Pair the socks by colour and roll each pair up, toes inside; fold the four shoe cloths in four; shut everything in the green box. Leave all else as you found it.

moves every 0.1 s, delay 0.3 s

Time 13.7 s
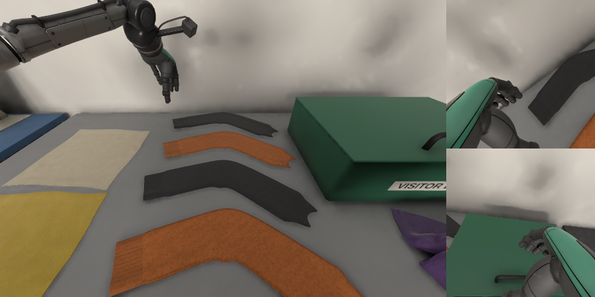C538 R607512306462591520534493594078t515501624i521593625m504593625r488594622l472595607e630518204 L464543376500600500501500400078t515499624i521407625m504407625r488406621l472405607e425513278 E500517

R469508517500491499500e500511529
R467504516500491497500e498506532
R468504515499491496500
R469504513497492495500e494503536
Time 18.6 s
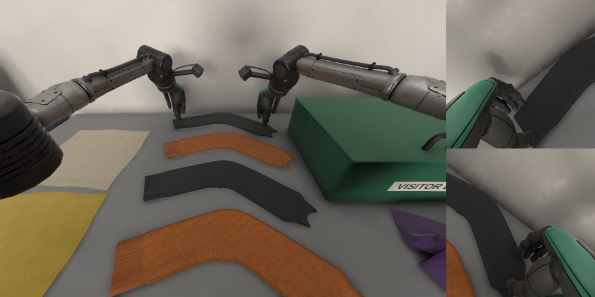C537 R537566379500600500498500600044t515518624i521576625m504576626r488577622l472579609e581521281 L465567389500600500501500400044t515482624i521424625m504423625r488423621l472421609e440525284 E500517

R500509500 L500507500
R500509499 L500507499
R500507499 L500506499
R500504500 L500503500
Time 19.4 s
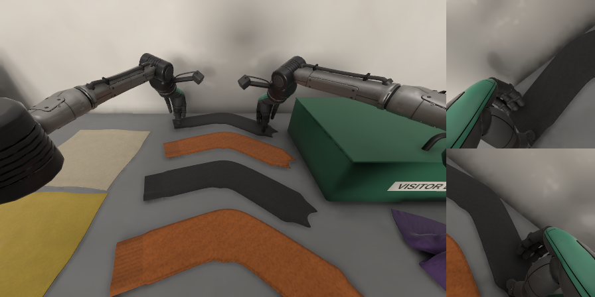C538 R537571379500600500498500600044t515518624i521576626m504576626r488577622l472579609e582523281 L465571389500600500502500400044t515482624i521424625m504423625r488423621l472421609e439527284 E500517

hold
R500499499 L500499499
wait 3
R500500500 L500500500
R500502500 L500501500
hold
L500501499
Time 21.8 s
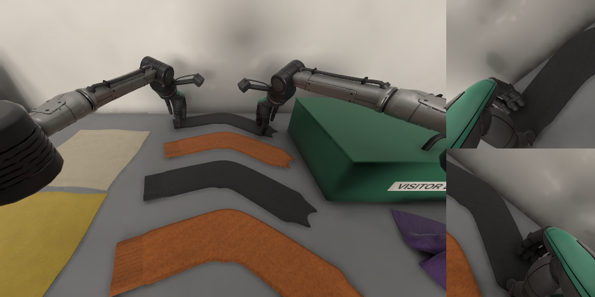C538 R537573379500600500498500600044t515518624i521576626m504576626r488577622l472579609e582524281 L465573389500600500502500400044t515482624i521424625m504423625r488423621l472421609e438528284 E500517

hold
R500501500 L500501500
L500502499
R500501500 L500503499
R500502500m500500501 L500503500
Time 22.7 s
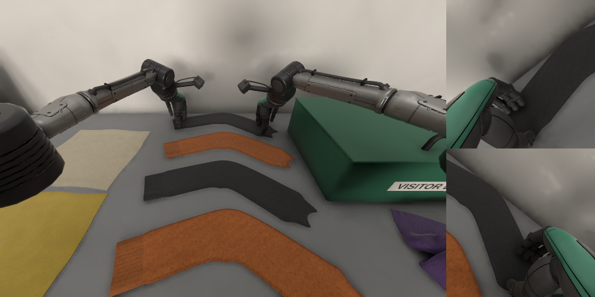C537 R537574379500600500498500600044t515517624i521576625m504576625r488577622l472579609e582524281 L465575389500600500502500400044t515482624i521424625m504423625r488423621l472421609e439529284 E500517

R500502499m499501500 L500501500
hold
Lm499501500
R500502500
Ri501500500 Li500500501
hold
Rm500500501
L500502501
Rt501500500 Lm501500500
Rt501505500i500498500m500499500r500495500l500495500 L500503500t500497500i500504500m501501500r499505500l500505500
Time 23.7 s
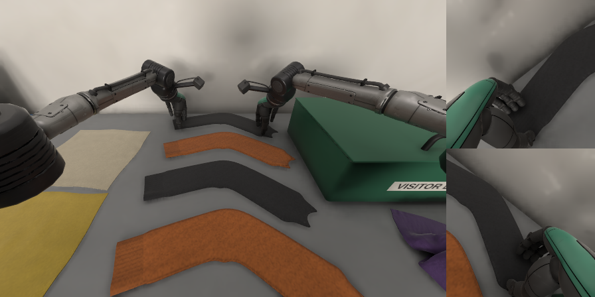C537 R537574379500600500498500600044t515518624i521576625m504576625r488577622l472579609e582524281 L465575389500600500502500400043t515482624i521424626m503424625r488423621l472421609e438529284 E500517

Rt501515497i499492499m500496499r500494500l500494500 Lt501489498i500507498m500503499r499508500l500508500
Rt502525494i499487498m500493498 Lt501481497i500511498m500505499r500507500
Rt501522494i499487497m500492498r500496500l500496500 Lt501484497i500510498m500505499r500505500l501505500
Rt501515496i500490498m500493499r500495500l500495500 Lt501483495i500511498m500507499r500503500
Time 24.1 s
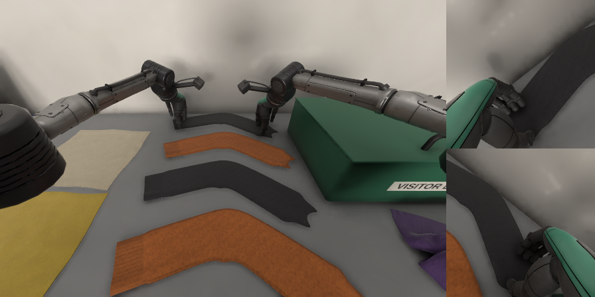C537 R537574379500600501498499600037t516523624i521574625m504575625r488573622l472575609e582524281 L465575390500600500502500400038t515479624i521427626m504425625r487428622l472426609e439529284 E500517

Rt500502500i500496499r500494500l500494500 Lt500492498i500507499r500504500l500504500
Rt500497502i500498501m500498501r500495500l500495500 Lt500497500m500505500r500505500l500505500
Rt499494503i500500501r500496500l500496500 Lt499504502i500500501r500505500l500505500
Rt500499501i500498500m500498500r500497500l500497500 Lt500502502i500501501m500502501r500504500l500504500
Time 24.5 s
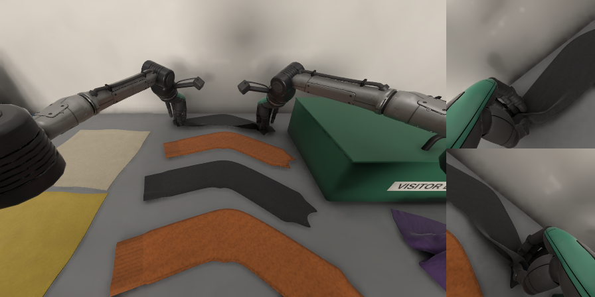C538 R537574379500600500498500600006t517543619i521562623m504566623r488568622l472570609e582524281 L465575389500600500502500400010t517460620i521439623m504432624r487433622l473431609e438529284 E500517

Rt500499501m500498500r500496500l500497500 Lt500503502i500500501r500504500l500503500
Rt500506498i500495499m500496500l500497500 Lt500496499i500504499m500503500l500503500
Rt501507498i500495499 Lm500503500r500503500l500503500
Rt502516493i500490497m500494499 Lt501488496i500508498m500505499l500503500
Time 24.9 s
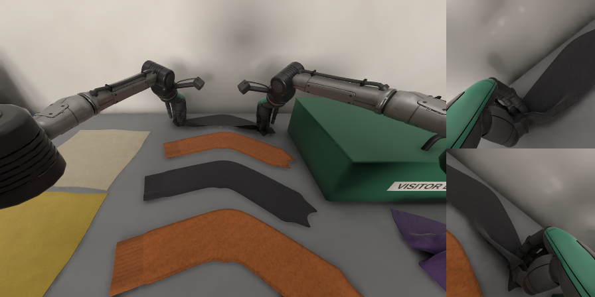C537 R537574379500600500498500600009t516539621i521561624m504564624r488563622l472565609e582524281 L465575389500600500502500400008t516462622i521441624m504436624r487438622l472436609e439529284 E500517

Rt503521490i500487496m501493498r499498500l501498500 Lt501488495i500507498m500504499r500502500
Rt503522489i499485495m501493498 Lt502479491i499512496m500507498r500502500l500502500
Rt503521489i499484494m500494498r500497500l500498500 L500501500t503477488i499514494m500507497r500502500l500502500
Rt503522488i499483493m500493497r500497500l500497500 Lt503476488i499516494m500507498r500502500l500502500
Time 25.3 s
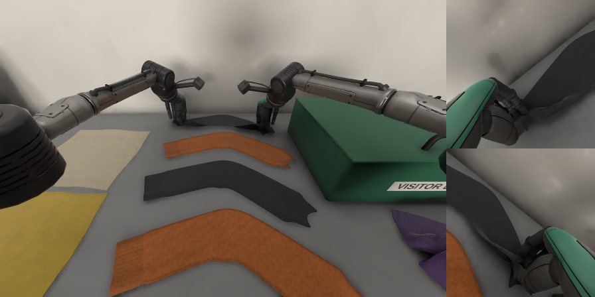C537 R537574379500600500498500600000t516544620i521559624m504559623r488560622l472562609e582524281 L465575389500600500502500400001t516458621i521444624m504440624r487442622l472440609e439529284 E500517

Rt504523488i499482493 Lt503475486i499517493m501508497r500502500l500502500
Rm501493498r500498500l500498500 Li499518493r500502500l500502500
Rm500492498l500498500 Lt504474486i500519492m501508497r500502500l500502500
Rt504523487i499481492m500492497r500498500 Lt504474486r500502500
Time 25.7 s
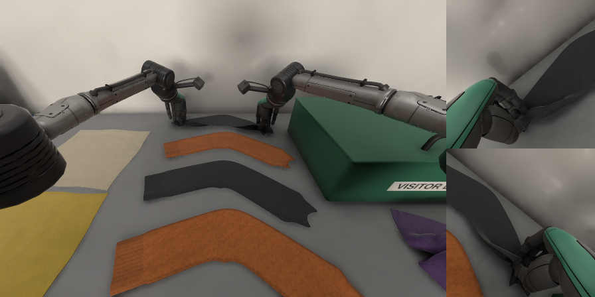C537 R537574379500600500498500600000t516545620i521559624m504558623r487557622l472559609e582524281 L465575389500600500502500400000t516457621i521443624m504442624r487444622l472442609e439529284 E500517

Rt504524487i500480492m500492497l500498500 Lt503474486m500508497r500502500l500502500
Ri500480492 Lt503476487i492514494m500509497r500502500
Rm501492497r500499500
Rt503524487i497480492r500499500l500499500 Lt504476487i492514494r500502500l501501500
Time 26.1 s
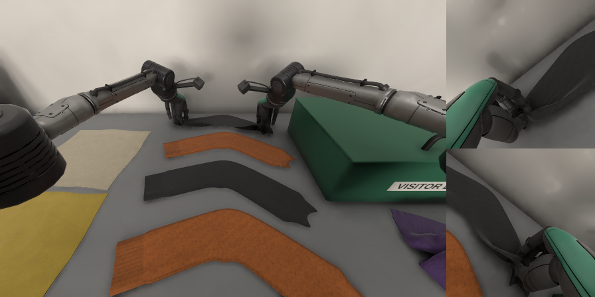C537 R537574379500600500498500600000t515546620i521560625m504557624r487554622l472556609e582524281 L465575389500600500502500400000t516454620i528448623m504443624r487447622l472445609e439529284 E500517

Rm501492497 Lt505476487i494516493m501510496l501502500
Rt503525486m501491496r500499500 Li495518492
Ri496479491r500499500l500499500 Lt506476486r500501500
Lt506475486i497519491m501511495r500501500l500501500
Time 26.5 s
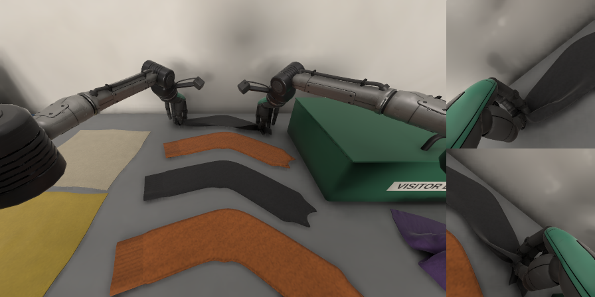C537 R537574379500600500498500600000t517546621i523559625m504556624r487553622l472555609e582524282 L465575389500600500502500400000t513453620i523446625m503443625r487449622l473447609e439529284 E500517

Rr500499500
Lr500501500
Li499520491
hold
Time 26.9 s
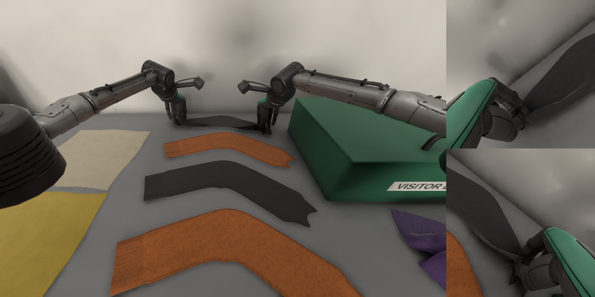C537 R537574379500600500498500600000t514546621i517560625m504556624r487553622l472554609e582524282 L465575389500600500502500400000t512453620i521446625m503443625r487450622l473448609e439529284 E500517

hold
R500498500 L500498500t508474486m501512495l500501500
R500492499 L500492499
R500486498 L500487498r500501500
R500483497 L500483497t508473485i497521490m502512494
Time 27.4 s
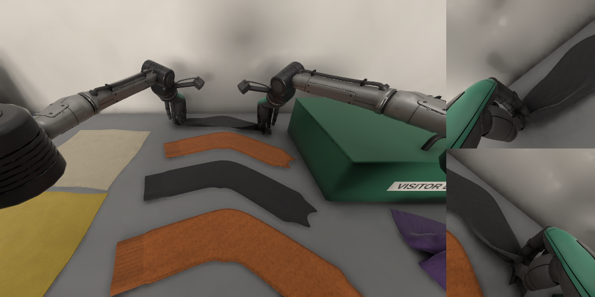C537 R537574379500600500498500600000t514546621i517560625m504556624r487552622l472554609e582524282 L465575389500600500502500400000t512453620i522447625m503443626r487450622l473448609e439529284 E500517

R499484497 L500483496r500501500l500501500
R499485497 L500484497
R499489498 L500489498m501513494
Lr500501500
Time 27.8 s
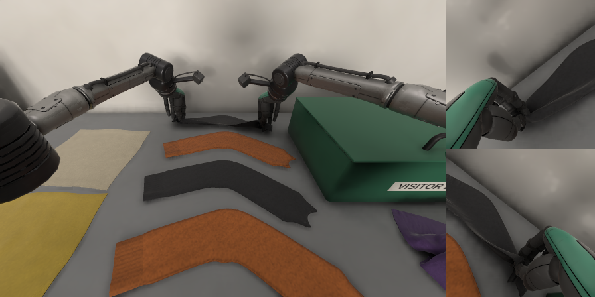C538 R537568378500600500498500600000t514546621i517560625m504556625r487552622l472554609e583522281 L465569388500600500502500400000t512453621i522446625m503443626r487451622l473449609e437526284 E500517

R500499500
hold
hold
hold
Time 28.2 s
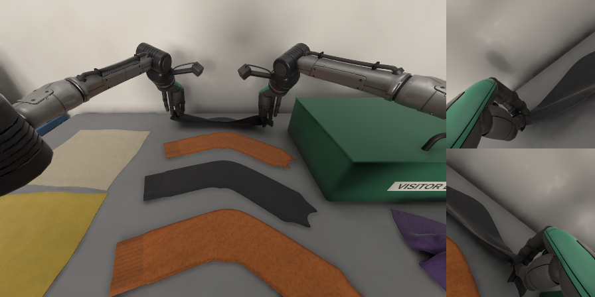C538 R537565378500600500498500600000t514546621i517560625m504556625r487552622l472554609e583521280 L465565388500600500502500400000t512453621i522446625m504443626r487452622l473450609e437525283 E500517

R500498499 L500498500
R500491498 L500491498
R500482496e501489498 L500482496
R500475492 L500476492e492485497
R500473489 L500474489
R500472484 L499472484
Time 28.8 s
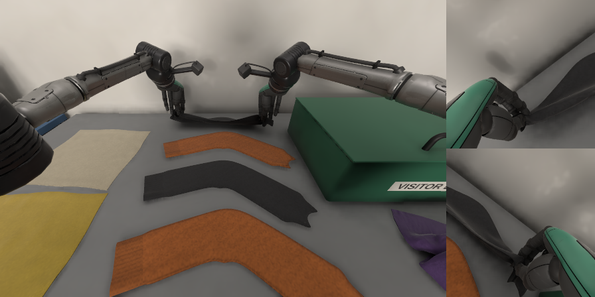C538 R537563377500600500498500600000t514546621i517560625m504556625r487552622l472554609e583520280 L465564387500600500501500400000t512453621i522447625m503443626r487452622l473450609e437524283 E500517

R500472478 L500473478
R499475471 L500476472
R500480466 L501480467
R500486462e523489484 L501487463
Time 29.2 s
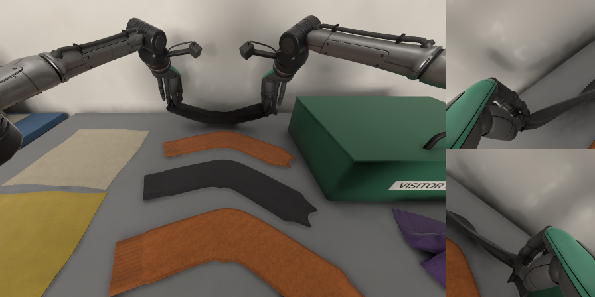C538 R537550371500600500498500600000t514546621i517560625m504556625r487552622l472554609e587513277 L465551382500600500501500400000t512453621i522447625m503443626r487452622l473450609e429516280 E500517

R500491460 L501492461499500499500
R500495459 L500495460
R500501460 L500501461
R499502463e517498485 L501503463
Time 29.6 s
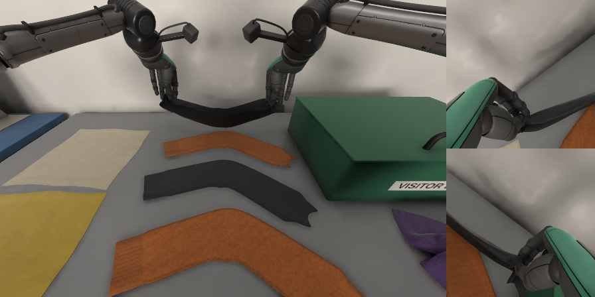C537 R537544359500600501499499600000t514546621i517560625m504556625r487552622l472554609e595510272 L465545370499600501501501400000t512453621i522447625m503443626r487452622l473450609e418513275 E500517

R499504464e516498485 L501504464e478499485
R500505466e514501487 L500506467e481498486
R500503469e512500488 L501503470e484498487
R500506472e511503490 L501507473e487502490
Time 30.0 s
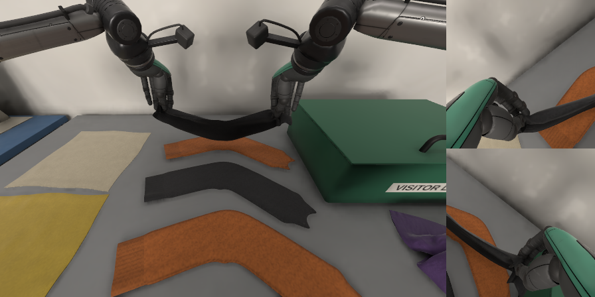C538 R536543340500600501499499600000t514546621i517560625m504556625r487552622l472554609e606508263 L465544351500600501502501400000t512453621i522447625m503443626r487452622l473450609e404513267 E500517

R500505479e509501491 L500504479
R500503488e504501496 L500503488
Re501500499
hold
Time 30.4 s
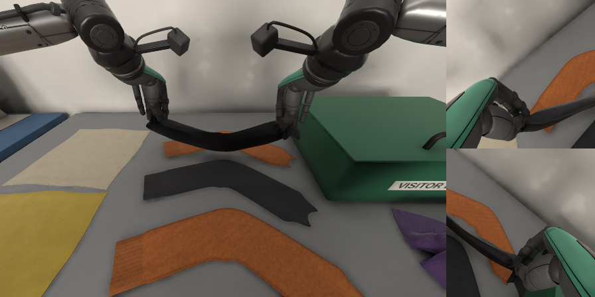C538 R537545329500600501499499600000t514546621i517560625m504556625r487552622l472554609e610509259 L465546340500600501502501400000t512453621i522447625m503443626r487452622l473450609e400512262 E500517

R500500500
hold
hold
hold
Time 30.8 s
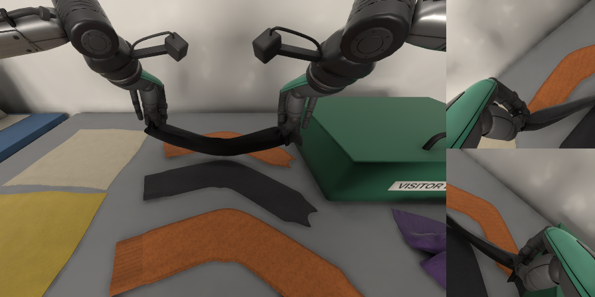C538 R537546326500600500498500600000t514546621i517560625m504556625r487552622l472554609e611509258 L465547337500600500502500400000t512453621i522447625m503443626r487452622l473450609e398513261 E500517

hold
hold
hold
hold
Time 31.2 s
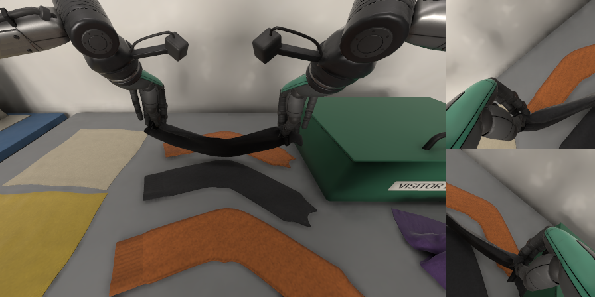C538 R537546326500600500498500600000t514546621i517560625m504556625r487552622l472554609e611509258 L465547337500600500502500400000t512453621i522447625m503443626r487452622l473450609e398513261 E500517

hold
R500504504 L500503503
R501507508 L499507508
R501509510 L499509510
R501508508 L500509508
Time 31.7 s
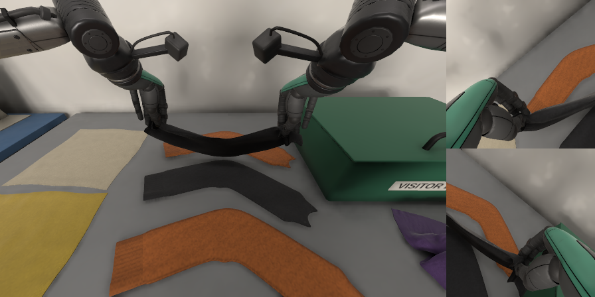C538 R537546326500600500498500600000t514546621i517560625m504556625r487552622l472554609e611509258 L465547337500600500502500400000t512453621i522447625m503443626r487452622l473450609e398513261 E500517

R500508497 L500508497
R500508486 L500508486
R500507480 L500508481
R501507480 L501508480
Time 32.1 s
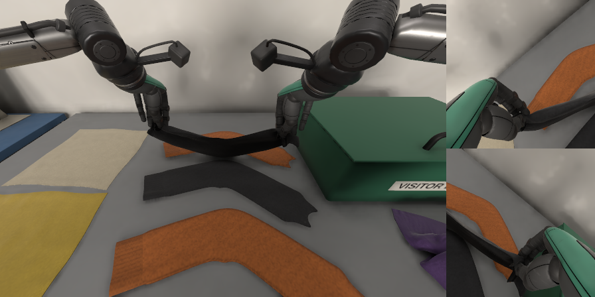C538 R537550329500600500498500600000t514546621i517560625m504556625r487552622l472554609e611511259 L465551340500600500502500400000t512453621i522447625m503443626r487452622l473450609e399514262 E500517

R501509481 L500509481
R500510481 L501509481
R500509482 L501509481
R500509482e505500493 L500509482e493500492
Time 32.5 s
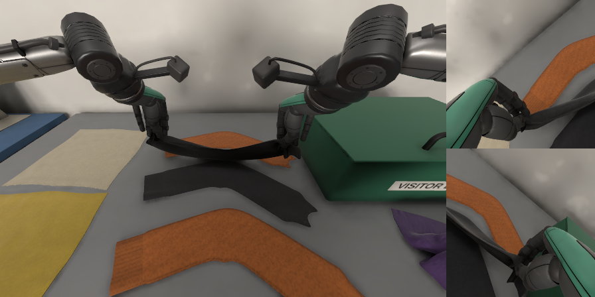C538 R537553322500600500499500600000t514546621i517560625m504556625r487552622l472554609e614513256 L465554333499600501502501400000t512453621i522447625m503443626r487452622l473450609e395516259 E500517

R501510482 L500510482499500499500
R501511482 L501511482
R500512483499500500500 L501512483
R500512484 L500513484
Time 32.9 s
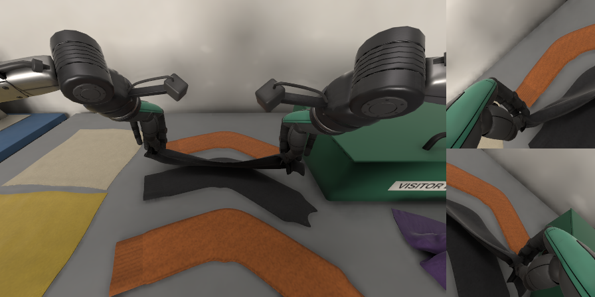C538 R537557315500600500498500600000t514546621i517560625m504556625r487552622l472554609e616514254 L465558326499600501502501400000t512453621i522447625m503443626r487452622l473450609e393517256 E500517

R500513484 L500514485
R500515485 L500515485
R500517488 L500516488
R500517491 L500516490
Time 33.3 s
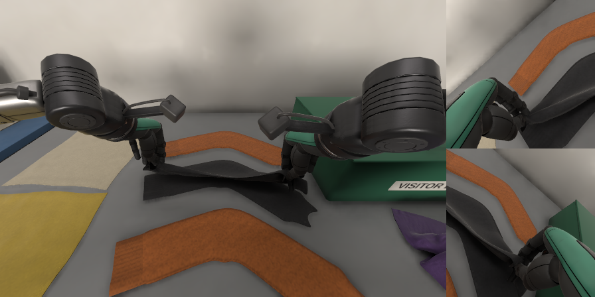C538 R537562307500600500498500600000t514546621i517560625m504556625r487552622l472554609e619515251 L466563318500600500502500400000t512453621i522447625m503443626r487452622l473450609e390519253 E500517

R500510495 L500510494
R500503498 L500504498500501500500
hold
hold
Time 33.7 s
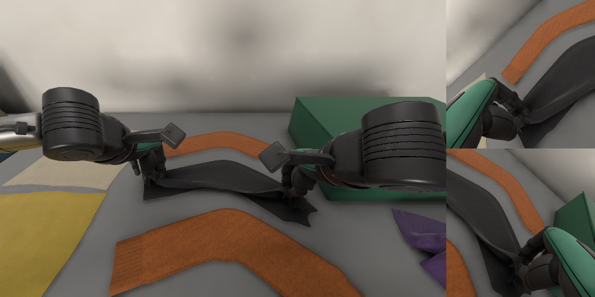C538 R537569302500600500498500600000t514546621i517560625m504556625r487552622l472554609e620518250 L466570313500600500502500400000t512453621i522447625m503443626r487452622l473450609e388522252 E500517

hold
R500503499 L500502499
R500505498 L500505498t507473485
Rt504518492i503481493m500493497r500501500l500501500 Lt506481491i497515493m501510495r500498500l500498500
R500501499t502503499i503490497m500498499r500504500l500504500 Lt504497499i498505497m501504497r500493500l500494500
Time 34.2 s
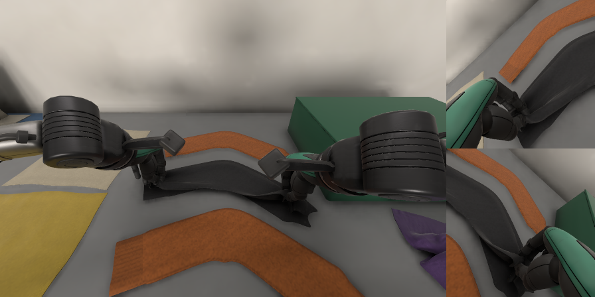C538 R537570302500600500498500600000t514546621i517560625m504556625r487552622l472554609e620519250 L466571313500600500501500400000t512453621i522447625m503443626r487452622l473450609e388522251 E500517

Rt500492504i502497500m500501501r500505500l500505500 Lt503509503i500498500m501500499r500490501l500491500
Rt499490504 Lt505511504i501497500m501500499r500492500l500493500
Rt499490503 Lt505512504i500497500l500495500
Rt500492501i500501500m500502500r500503500l500503500 Lt503509502i500496500m500498500r500497499l500496500
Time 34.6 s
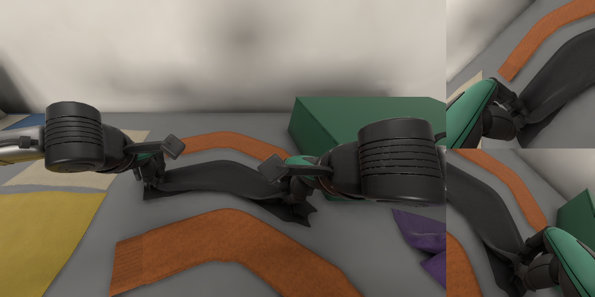C538 R537572301500600500498500600000t516546621i521559626m503556625r487553622l472555609e620519250 L466573312500600500501500400000t511453621i520446625m503443626r487450622l473448609e388523251 E500517

Rt500496500i500503500m500503500r500504500l501504500 Lt500505500m500497500r500497500l500496500
Lt499501499
Rt500501500
Rt500499500i500502500m500502500r500502500l500502500 Lt499501500i500497500m500498500r500497500l500498500
